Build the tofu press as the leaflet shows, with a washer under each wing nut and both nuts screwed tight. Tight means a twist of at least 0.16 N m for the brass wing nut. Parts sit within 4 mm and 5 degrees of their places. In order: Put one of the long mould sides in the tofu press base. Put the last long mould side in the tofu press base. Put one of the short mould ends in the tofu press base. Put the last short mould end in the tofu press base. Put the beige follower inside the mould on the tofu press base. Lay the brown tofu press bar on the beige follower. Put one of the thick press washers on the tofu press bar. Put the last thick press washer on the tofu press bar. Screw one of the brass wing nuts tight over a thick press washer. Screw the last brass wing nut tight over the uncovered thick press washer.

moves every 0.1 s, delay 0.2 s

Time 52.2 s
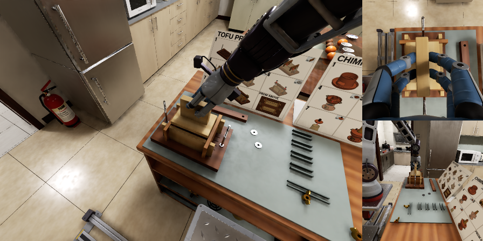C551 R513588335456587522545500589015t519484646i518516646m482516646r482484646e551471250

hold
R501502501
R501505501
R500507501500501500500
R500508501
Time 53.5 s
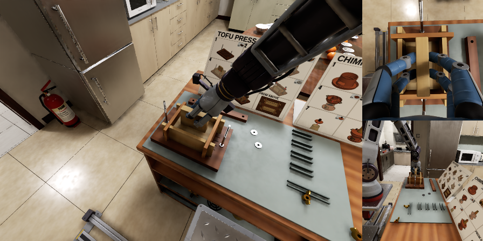C551 R514601336456587522546500589015t519484646i518516646m482516646r482484646e549474260

R500512500
R500507500
R500503500
hold
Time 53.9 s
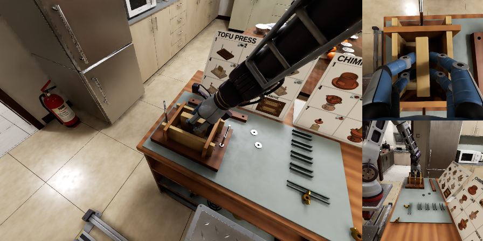C551 R514609336456587522546500589015t519484646i518516646m482516646r482484646e548477267

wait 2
Rt500516493i500475488m500478490r500523490
Rt500506498i500491497m500492497r500508497
R500499500t500499500i500500501m500500501r500500501
R500497500i500501500m500501500r500499500
R500491500
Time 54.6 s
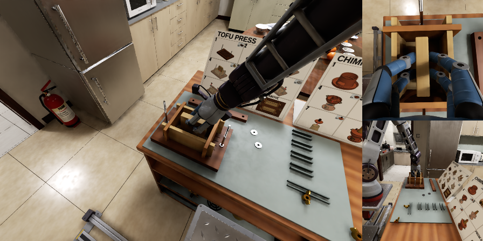C551 R514609336456587522546500589017t519483646i518517646m482517646r482483646e548477267

R500482500t500500499i500500499m500500499r500500499
R500469501t500498499i500502499m500502499r500498499
R502461504499500499500i500501500m500501500
R511470516497499495500t500495501i500505500m500504500r500495500
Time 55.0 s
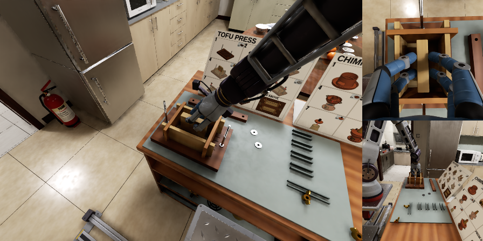C551 R514604336456587522546500589020t519482646i518518646m482519646r482482646e549476264

R521488529495499490500t500492501i500508500m500508500r500492500
R528508538493499487500r500493501
R530519540493499486500i500505501m500505501
R531526542493499486500
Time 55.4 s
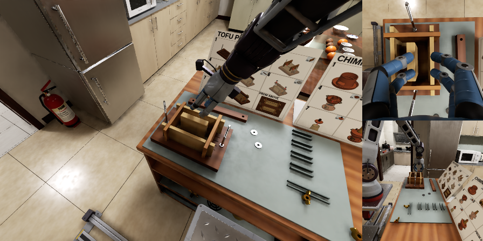C551 R521595346467593516544500590035t519474646i518525646m482525646r482474646e550476264

R531526542493499485500r500499500
R531526542493499485500
R529527541494499485500
R524533534495499488500
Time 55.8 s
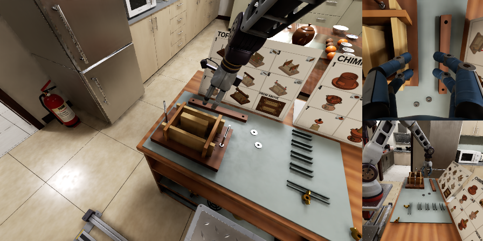C551 R533604361484598507543501590039t519473646i518528647m482528647r482473647e550483279

R517538524496499491500
R510534513498499495500
R503524504
R500512500
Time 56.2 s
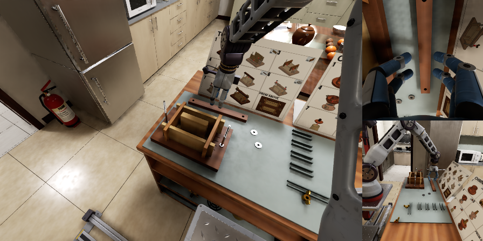C551 R542618373499600500542501591039t519473646i518528647m482528647r482472647e549496297

R499506499
hold
hold
hold
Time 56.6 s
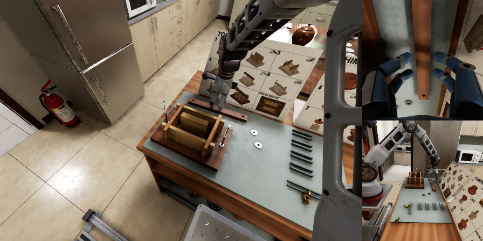C551 R543623373500600500542500591039t519473646i518528647m482528647r482472647e549500301

R501506500
R502514500
R502519500
R501518499501500499500t500501501i500497500m500498500r500502500
R500511500t500504500i500494499m500494499r500505500
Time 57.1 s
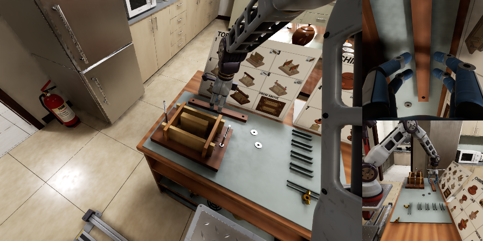C551 R543626373500600500542500591039t519473646i518528647m482528647r482472647e549501302

R500505499500500500500t500505500i500494500m500494500
Rt500505500i500495500m500495500r500505500
Rt500505500i500499500m500495500r500505500
R500500500t500503499i500494498m500494498r500505498
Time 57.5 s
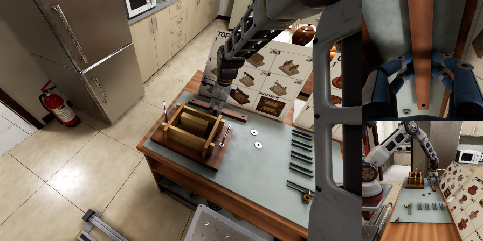C551 R543631373500600501542499591031t519476647i518523647m482523646r482476647e548503304

Rt500512496i500481493m500482493r500517494
Rt500520492i500470487m500471487r500528488
Rt500523490i500467485m500468485r500532485
R500495500t500522490i500469485
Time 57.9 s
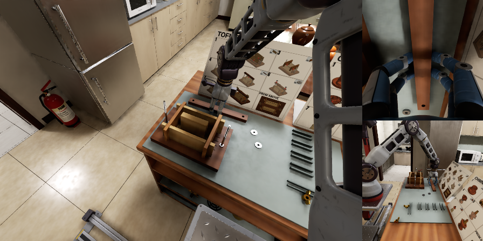C551 R543631373500600500542500591026t519478646i518521646m482521646r482478646e549503304

R500488500i500469485
R499475500
R499462499
R494454493
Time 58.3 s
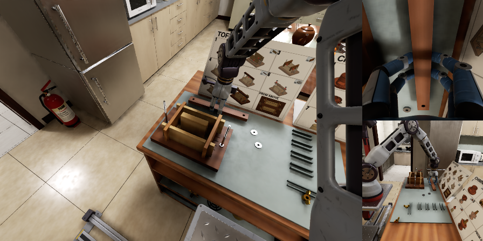C551 R543628373500600500542500591025t519479646i518521646m482520646r482479646e549502303

R485455482500501500500
R476460472
R471465466
R469469463499501500500
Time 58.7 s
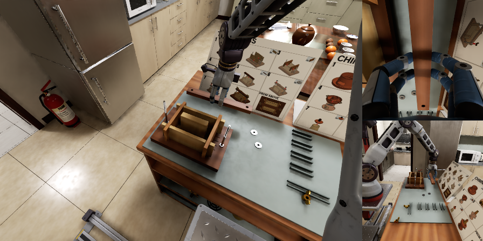C551 R539610368500600501543499590025t519479646i518521646m482520646r482479646e548493294

R468469462
R469469462499501500500
R469469462500501500500
R469473463
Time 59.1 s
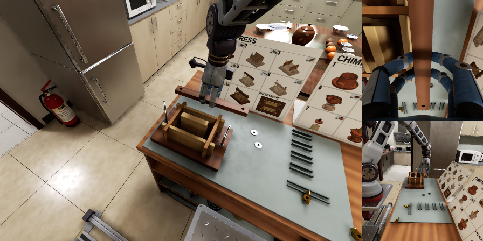C551 R527597353500600501543499590025t519479646i518521646m482520646r482479646e544483278

R470478465499501501500
R478491474499501501500
R489505487
R497512497
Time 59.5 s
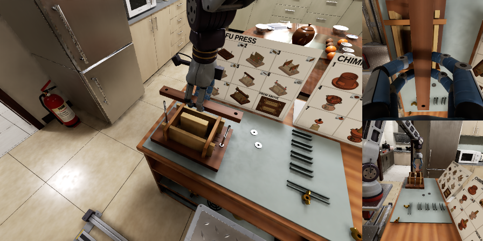C551 R514587338500600501545499589025t519479646i518521646m482520646r482479646e542476262

R500509500
hold
hold
hold
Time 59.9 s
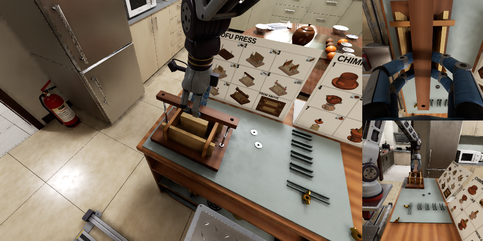C551 R513590336500600500545500589025t519479646i518521646m482520646r482479646e541476262

R501502500
R501505500
R501508500
R500509500
R500510500
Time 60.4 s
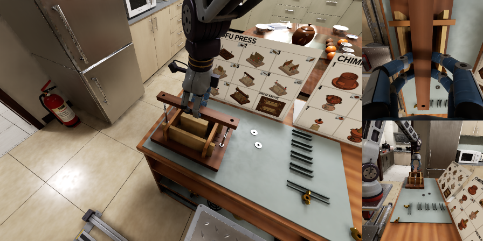C551 R513592336500600500545500589025t519479646i518521646m482520646r482479646e541476262

R500511500
R500514500
R500516500
R500513500
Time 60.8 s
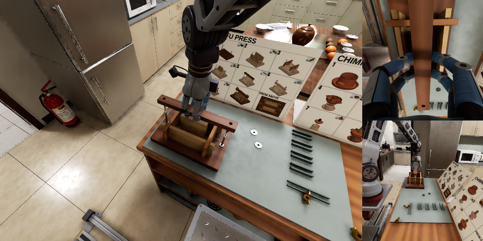C551 R513596336500600500545500589025t519479646i518521646m482520646r482479646e540477264

R500507500
R500503499
hold
R500500500
